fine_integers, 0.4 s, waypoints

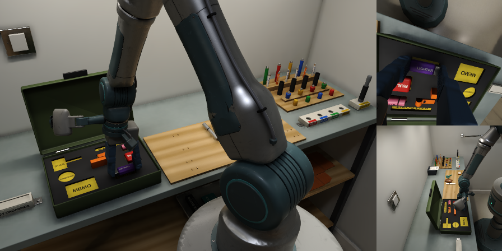R 438 188 930, -3 15 -99, -2 99 15, 61. Base. Camera -265 309 1572, 73 -37 -57, -44 -90 2
43835,18779,92994,381,-31079,-2399,6089,0,0,0

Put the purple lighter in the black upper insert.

43851,18786,92172,371,-31081,-2392,7587,2,-9,0
